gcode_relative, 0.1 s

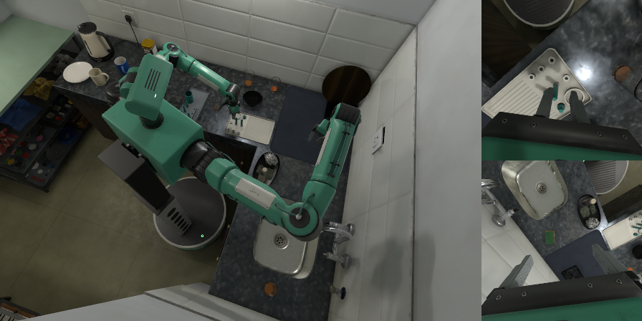R 428 -548 1362, 0 0 -100, 0 100 0, 110. L 543 13 951, 0 -1 -100, 46 89 -1, 30. Base. Camera -169 -551 2223, 35 23 -91, 62 -79 4

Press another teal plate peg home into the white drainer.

T1 G91 G1 X-0.2 Y0.5 Z0.2
T2 G91 G1 X-11.9 Y19.1 Z-0.2
